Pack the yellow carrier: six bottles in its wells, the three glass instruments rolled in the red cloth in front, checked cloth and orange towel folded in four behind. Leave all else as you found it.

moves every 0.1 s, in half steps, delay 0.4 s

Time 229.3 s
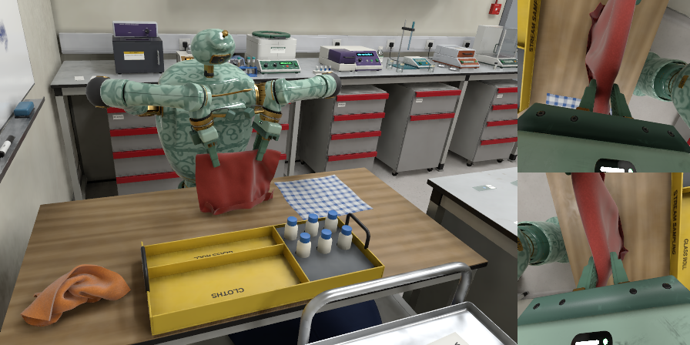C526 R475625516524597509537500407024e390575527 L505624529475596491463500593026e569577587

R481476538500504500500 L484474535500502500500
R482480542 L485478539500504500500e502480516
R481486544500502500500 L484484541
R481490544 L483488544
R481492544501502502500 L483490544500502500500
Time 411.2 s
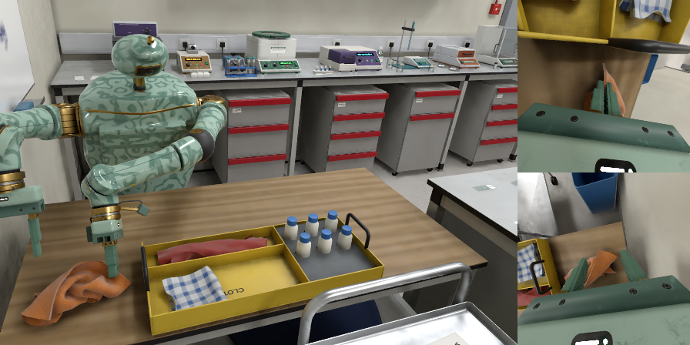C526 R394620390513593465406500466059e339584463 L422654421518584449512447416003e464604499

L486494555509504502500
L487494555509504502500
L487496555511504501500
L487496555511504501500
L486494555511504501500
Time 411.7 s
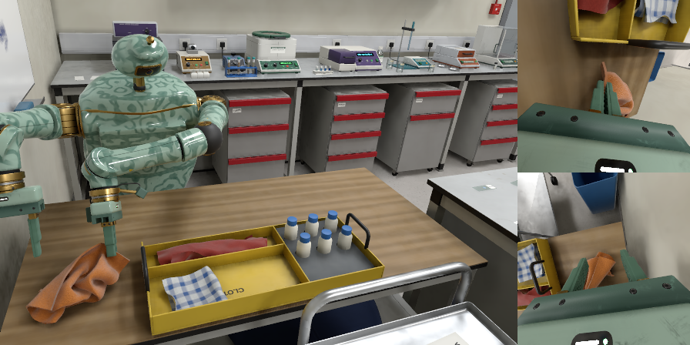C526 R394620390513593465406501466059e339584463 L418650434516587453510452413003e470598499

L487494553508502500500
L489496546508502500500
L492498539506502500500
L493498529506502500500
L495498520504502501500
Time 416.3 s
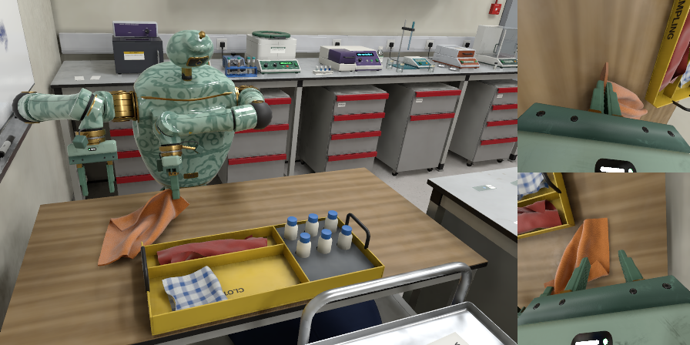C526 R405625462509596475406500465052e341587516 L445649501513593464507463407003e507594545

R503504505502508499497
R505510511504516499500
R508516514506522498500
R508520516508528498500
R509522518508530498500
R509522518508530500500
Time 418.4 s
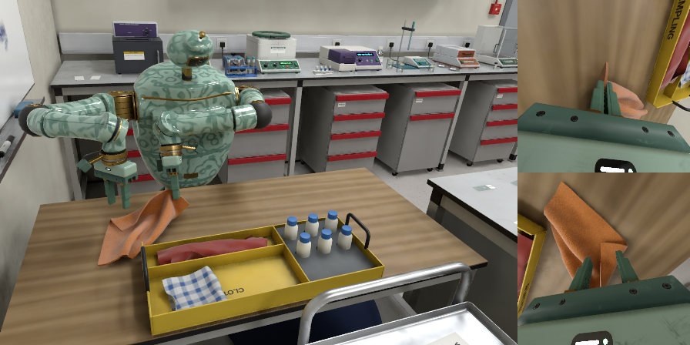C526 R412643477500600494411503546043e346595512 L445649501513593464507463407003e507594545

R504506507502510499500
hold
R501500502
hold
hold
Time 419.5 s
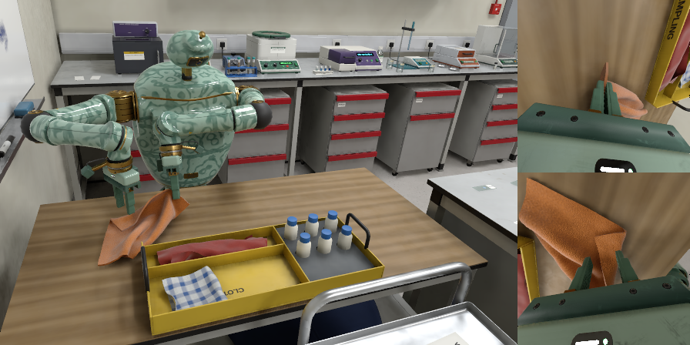C526 R414650481501600500424501565043e347599511 L445649501513593464507463407003e507594545

R501526502500500500500
R501520502
R500514500
R500510500
R501506502
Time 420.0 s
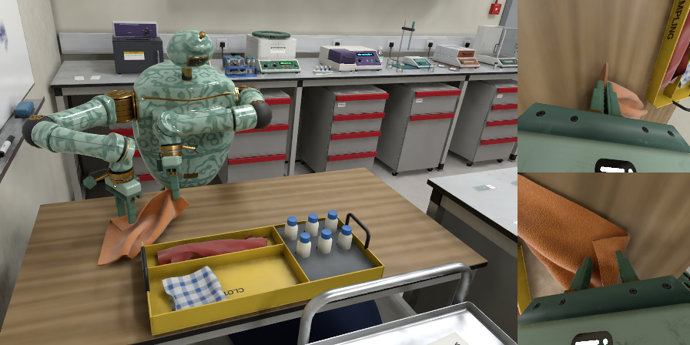C526 R414658481500600500424500565043e347603511 L445649501513593464507463407003e507594545

hold
R501498502500500500497
R500498500500500500496
hold
R501498502500500500503
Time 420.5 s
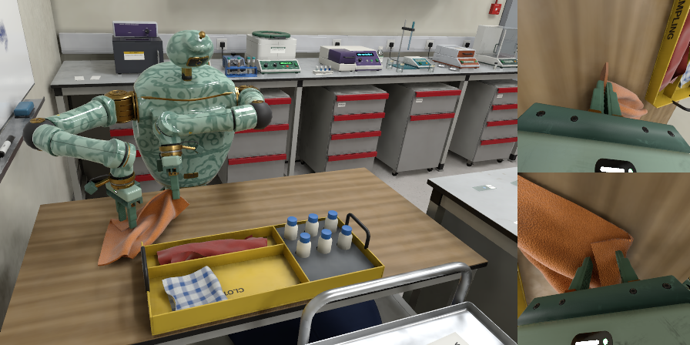C526 R414661481500600500424500565043e347605511 L445649501513593464507463407003e507594545

hold
hold
hold
R498500501
R498502501
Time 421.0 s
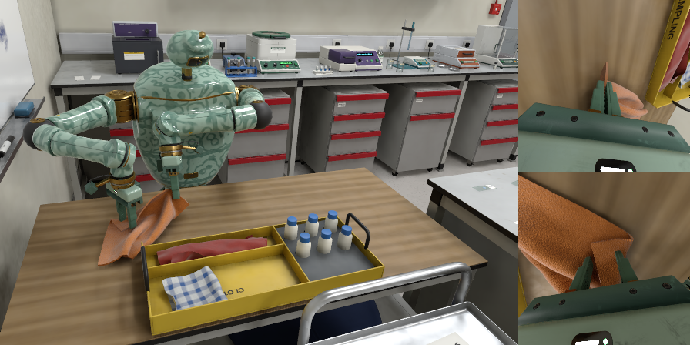C526 R415661481500600501424499565042e348605511 L445649501513593464507463407003e507594545

hold
R501504502
R501504502
R500504500
R500504500
hold
R501504502
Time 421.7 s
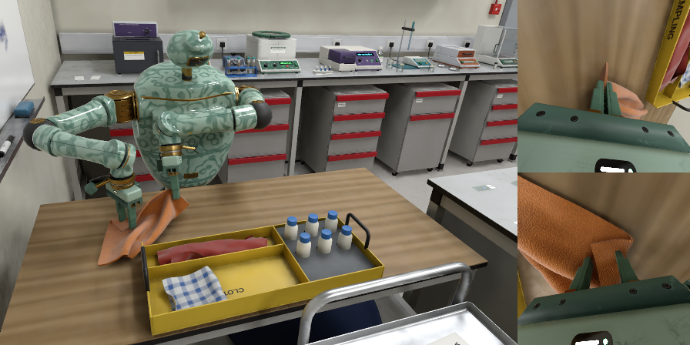C526 R414662481500600501424499565042e347605511 L445649501513593464507463407003e507594545

hold
hold
hold
hold
hold
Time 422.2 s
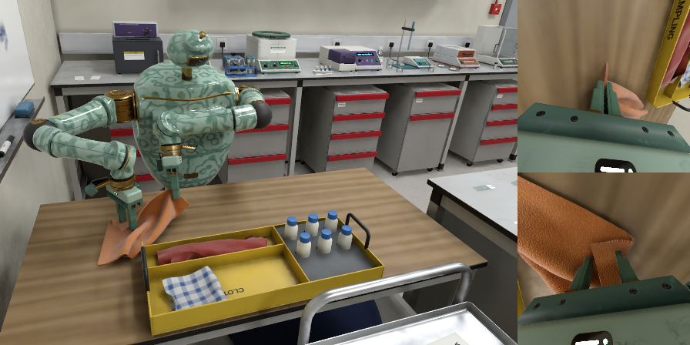C526 R414663481500600501424499565042e348606511 L445649501513593464507463407003e507594545

R500500500500500500494
R502500499
R503502497500500500494
R505502497
R507502494498500501494
R507502494
R505502495499500498494
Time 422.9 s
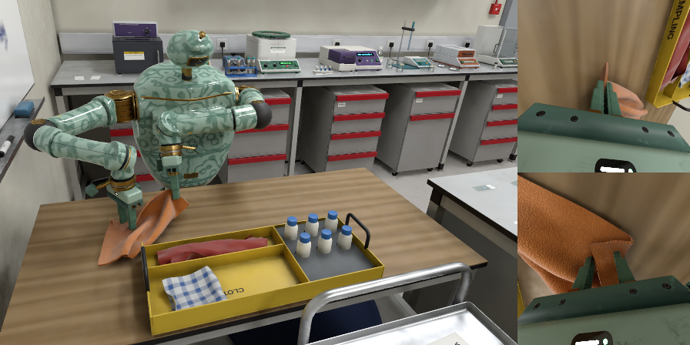C526 R415663481499600501424499565030e348606510 L445649501513593464507463407003e507594545

R505500495
R507502494500500500494
R507502496
R507502496500500500496
R505502495
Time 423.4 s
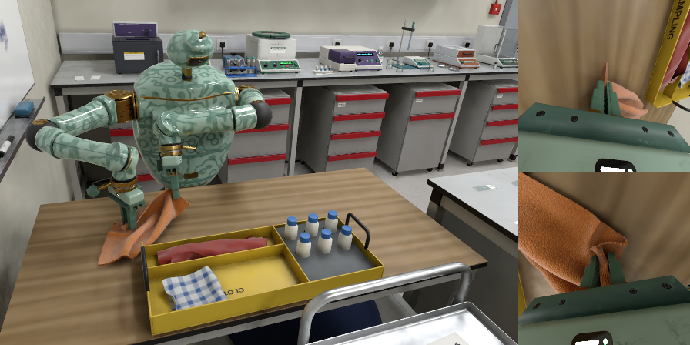C526 R416663480500600501424499565018e350606510 L445649501513593464507463407003e507594545

R505502495498500499497
hold
hold
hold
R500502500500500500497
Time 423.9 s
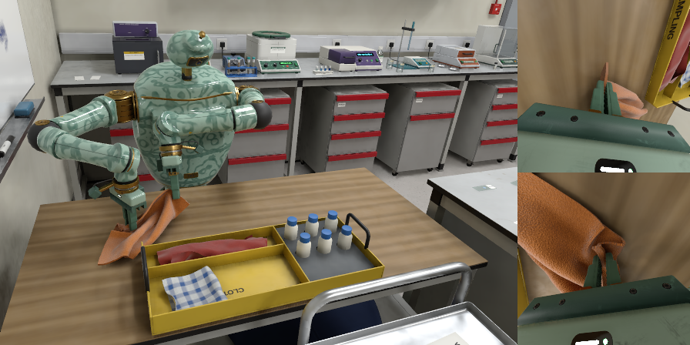C526 R418663478499600501424499565008e352606509 L445649501513593464507463407003e507594545

R500502500500500500504
R500504500500500500504
hold
R501502502
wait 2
R497494503
R493484506
R490474511
R488466511500502500500
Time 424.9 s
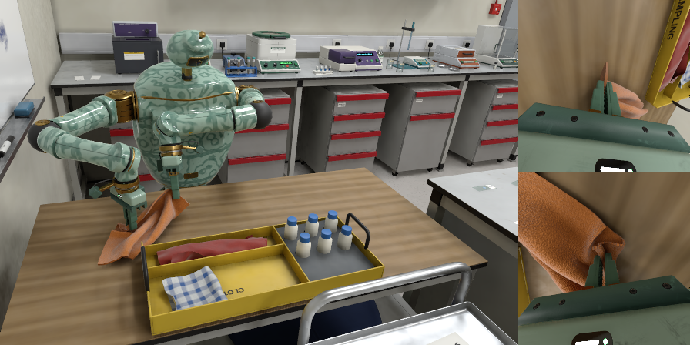C526 R418662478500600500424499565007e352606509 L445649501513593464507463407003e507594545

R485464514500506500500
R483466515500510500500
R477470514500518500500
R475472515500524500500
R477476514500524500500
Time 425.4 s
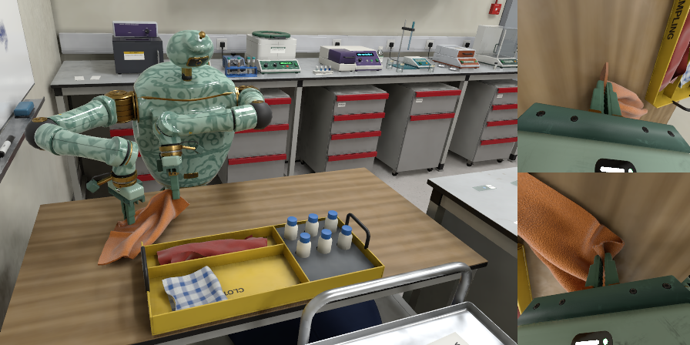C526 R416658480500600500425500566006e349603510 L445649501513593464507463407003e507594545

R483482513500520500500
R486488510500514500500
R491490506500510500500
R495494503
hold
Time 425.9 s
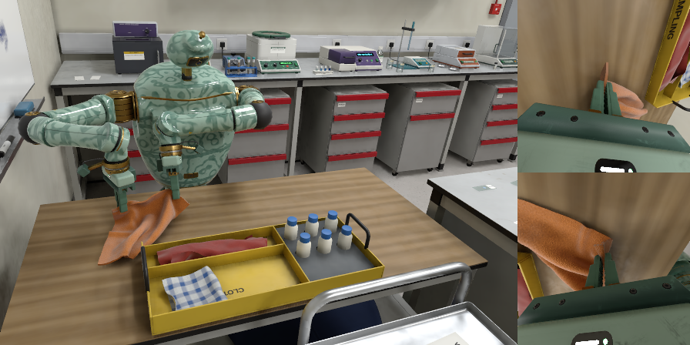C526 R411650483500600500436500577006e344601513 L445649501513593464507463407003e507594545

hold
hold
L501498502500500500510
hold
hold
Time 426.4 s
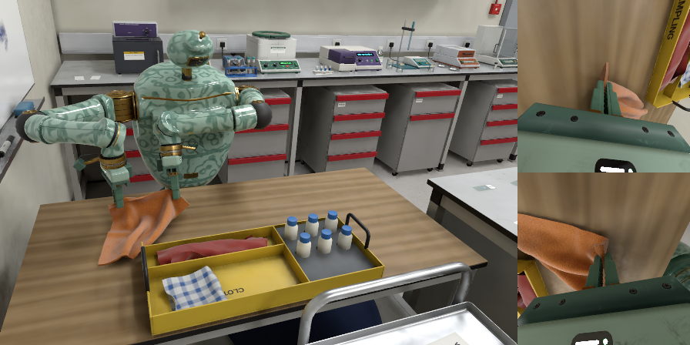C526 R408648484500600500442500582006e342600514 L445649501513593464507463407003e507594545

hold
hold
hold
L499506498497504513500
L501512496496510526500
L503516495498512532500
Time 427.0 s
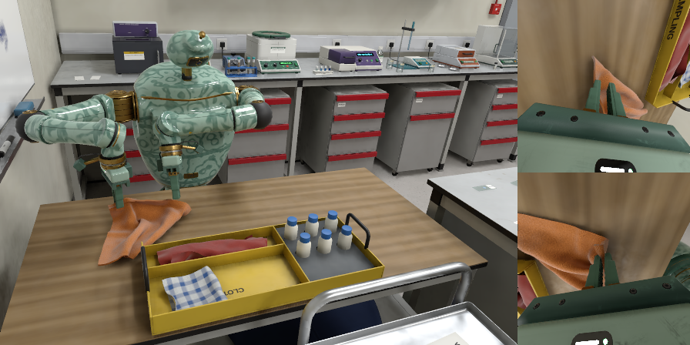C526 R408648484500600500442500582006e342600514 L445649501513593464507463407013e507594545

L503512495496512532500
L501510496496512532500
L501506498496512532500
L500506500498514532500
L498506501498514532500
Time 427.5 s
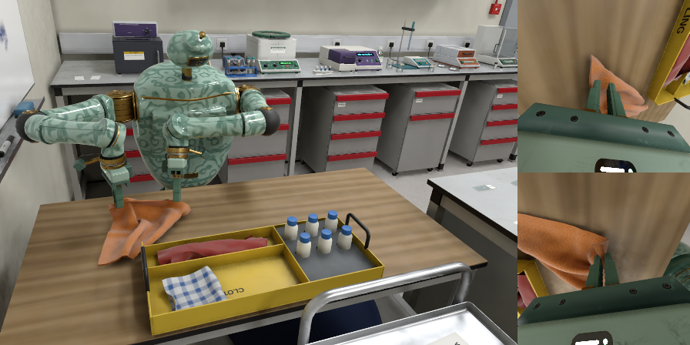C526 R409648484500600500442500582006e342600514 L445651500497593463508463407013e515601546

L500504500498512532500
L500502500497510530500
L500502500497508519500
L500500500
L500498500500500500500
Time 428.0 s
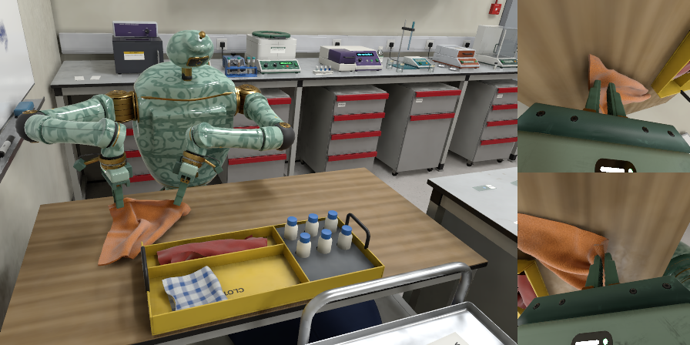C526 R408648484500600500442500582006e342600514 L445653499466587463507463407013e528616552

hold
L501498504500500500508
L505488513500500500500
L510476522499500498510
L511470528503496495500
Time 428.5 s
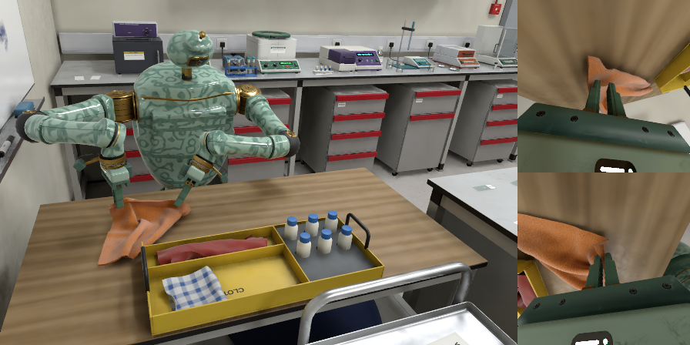C526 R408648484500600500442500582006e342600514 L445653499452580464507463407013e533623556

L508472529506492490500
L503482520510486483500
L499492513513484478504
L496498509514482476500
L496500509514480476503
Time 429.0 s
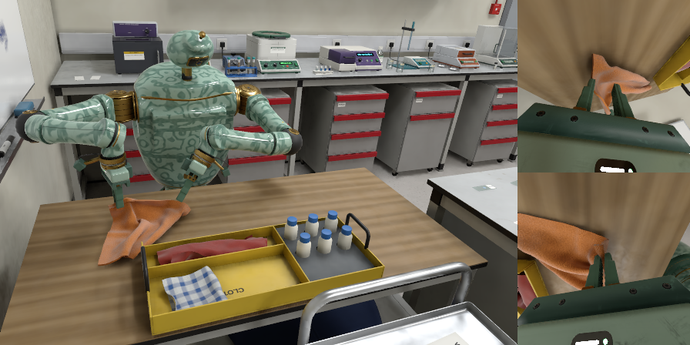C526 R409648484500600500442500582006e342600514 L447649502454581464508463407031e535620556

L496498509512480476500
L496498509512482476500
L496498509512482476500
L494496510513482478503
L496496509511484480500
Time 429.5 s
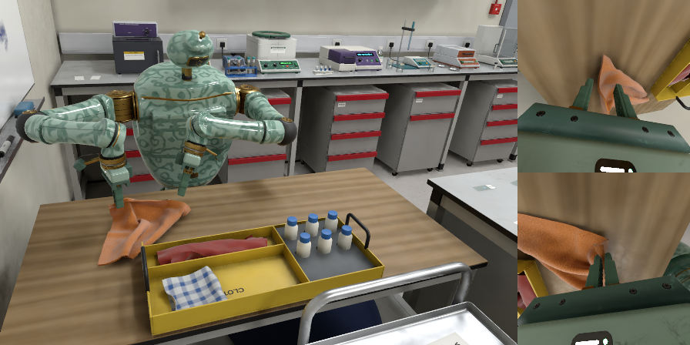C526 R408648484500600500442500582006e342600514 L447647506476592468516471406038e528608551

L498498509510486483500
L498498507507490488500
L497498505504494493500
L499498504503496495500
hold
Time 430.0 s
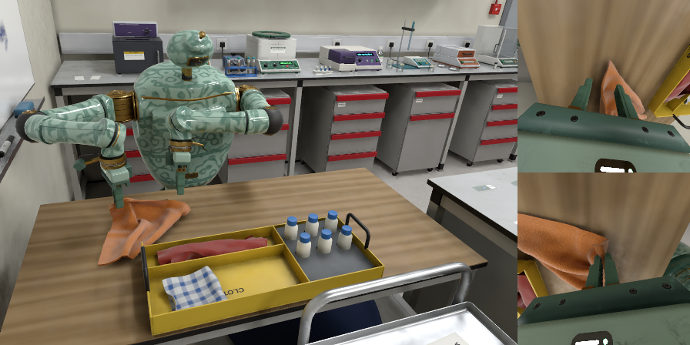C526 R408648484500600500442500582006e342600514 L446647508500597476527477406041e515598546

hold
hold
L501504498498500509500
L503510495494500516500
L504516493490502523500
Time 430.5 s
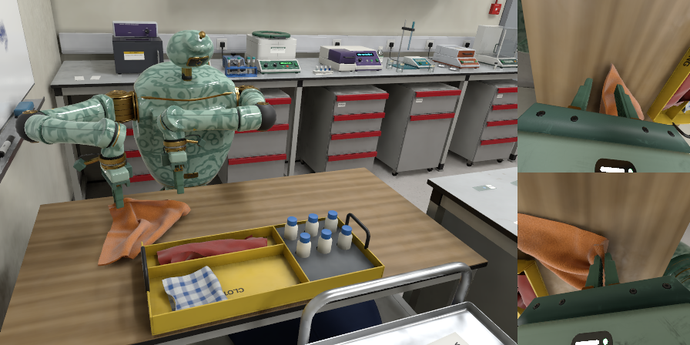C526 R408648484500600500442500582006e342600514 L446647509508598481531479407041e510595545

L504516493489502528500
L504518493489500530500
L504520491489500530500
L499526488492500523500
L496532486493500514500
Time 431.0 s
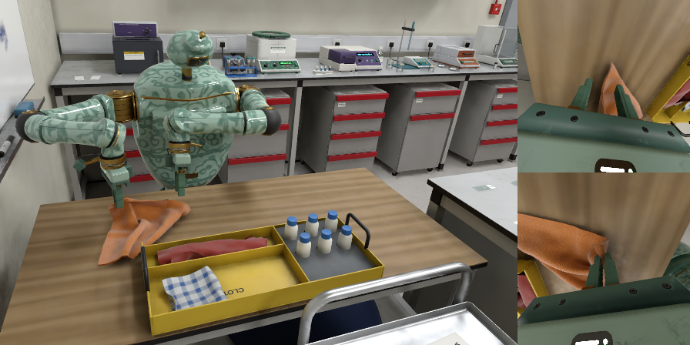C526 R408648484500600500442500582006e342600514 L446649508498597477532479408041e516601546

L493532489
L494528491499500502500
L494520493
L495512495
L498506499
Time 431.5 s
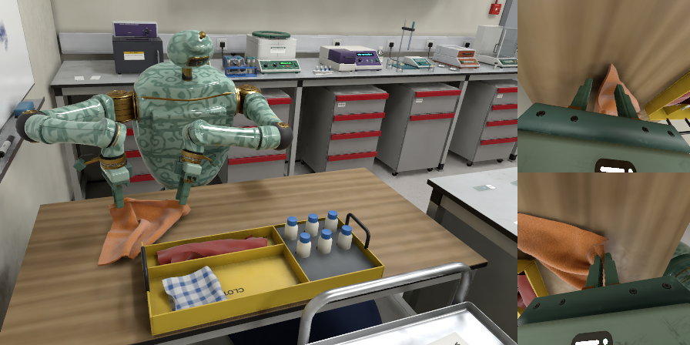C526 R409648484500600500442500582006e342600514 L447655505477592469537479409041e526615550

hold
hold
hold
L501500502500500500494
hold
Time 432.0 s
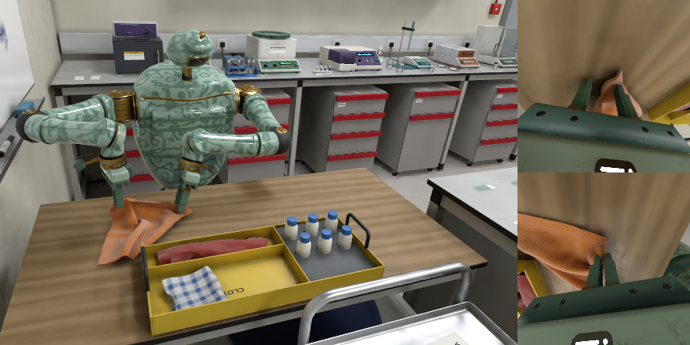C526 R408648484500600500442500582006e342600514 L445660503475592469537479409041e525618551

L501500502500500500494
L500502500
L500502500500500500494
hold
L499500502500500500494
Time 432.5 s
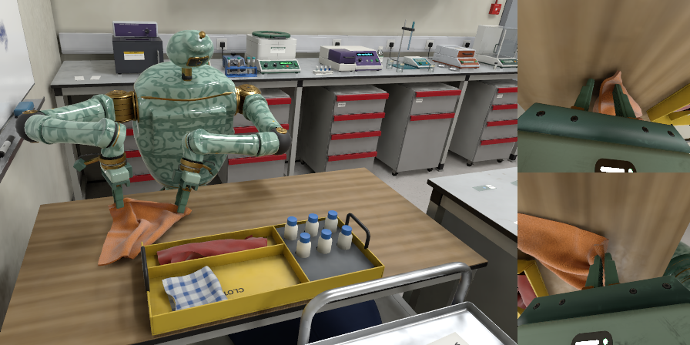C526 R409648484500600500442500582006e342600514 L445660503475592469537479409029e525619551

hold
L501500502500500500494
hold
L500498500500500500496
hold
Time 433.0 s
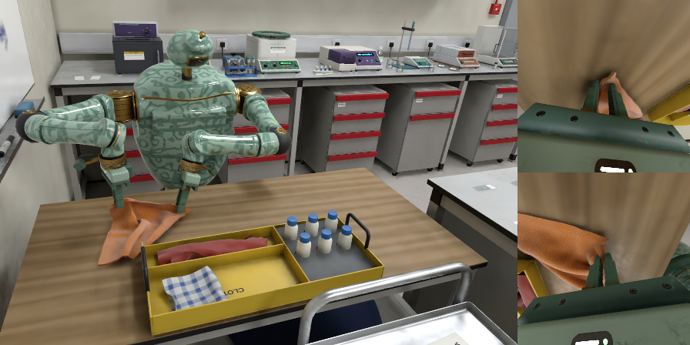C526 R408648484500600500442500582006e342600514 L445661503475592469537479409018e525619551

L498498501500500500497
hold
L501500502
hold
hold
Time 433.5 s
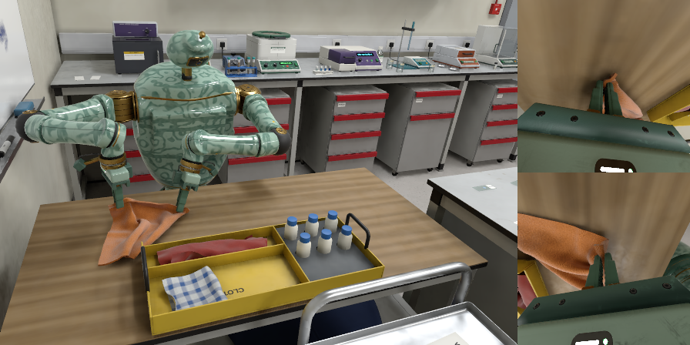C526 R408648484500600500442500582006e342600514 L445661503475592469537480409003e525619551

L500498500500500500504
hold
hold
L499500502
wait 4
R503488503500504500500 L505486503503500497500
R506476507500508500500 L509470504507500494500
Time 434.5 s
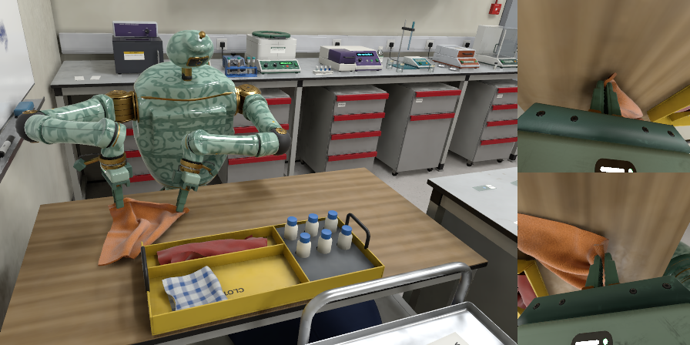C526 R408648484500600500442500582006e342600514 L445661503475592469537480409003e525619551

R511462510500510500500 L514456507511500493500
R513456511500512500500 L519450508512500491500
R514454513500512500500 L519446509512500491500
R514454513500512500500 L519444509514500490500
R514454513502514499500 L519444508514500490500
R516456512502514499500 L519444508513500488500
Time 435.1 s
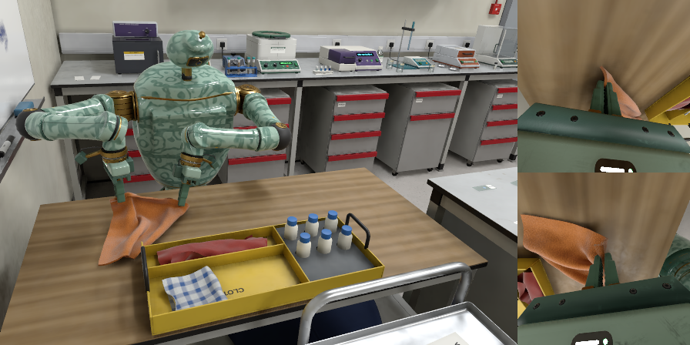C526 R410643486500600500447500585006e343598514 L448655504479594474536483408003e524614550

R518456512500512500500 L519446509513500488500
R518456514500510500500 L521446511514500490500
R519456516500506500500 L521446511513500493500
R521458515500504500500 L523446510509500494500
R522460515 L524448512507500494500
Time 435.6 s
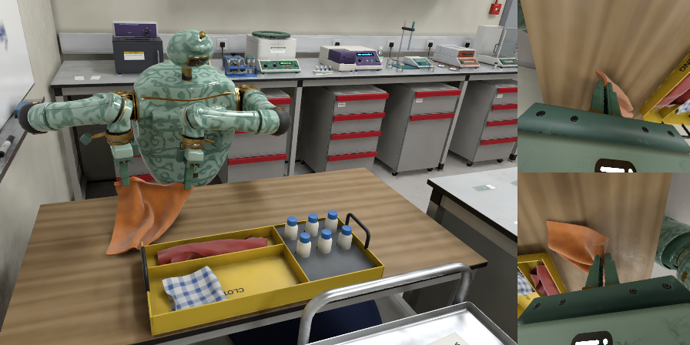C526 R414631489500600500458500591006e346593512 L453640506489598486535490407003e523600548

R523460517500502500500 L526450514
R523460517500502500500 L528450513503500497500
R523458517500502500500 L531450515503500497500
R525460516500502500500 L531450515503500497500
R525460516500504500500 L529452515503502497500
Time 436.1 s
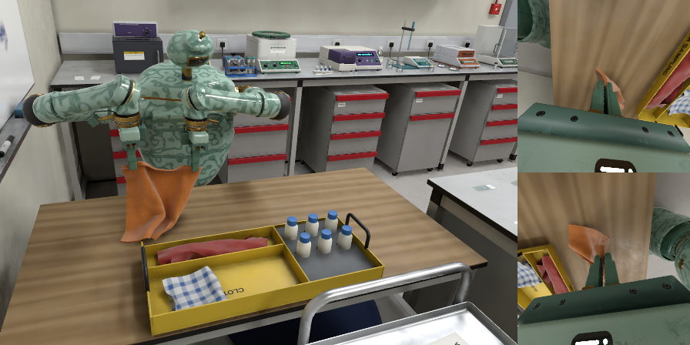C526 R419620492500600500462500593006e351587511 L459627509496600495535496406003e522587550

R525462516 L528452513503502497500
R525464518500502500500 L531452515503500497500
R530466519500502500504 L533456516503500497500
R532468519 L536458520504500499500
R534470518 L537460521
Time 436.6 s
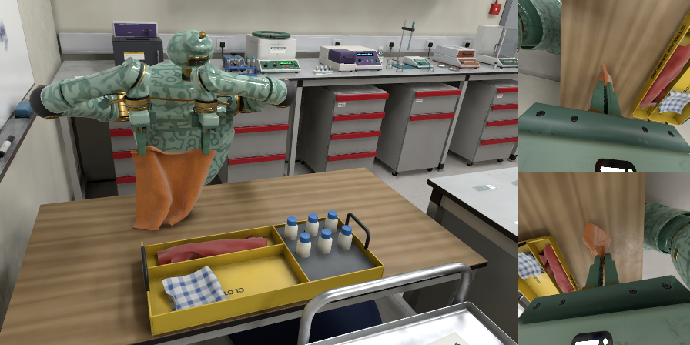C526 R426609496500600500465500594006e358580510 L467614512498600497534498406003e526578554

R534472520 L539462521
R537472521 L541466522
R539474521 L543470524
R539476521 L545472523
R536476520 L543474524
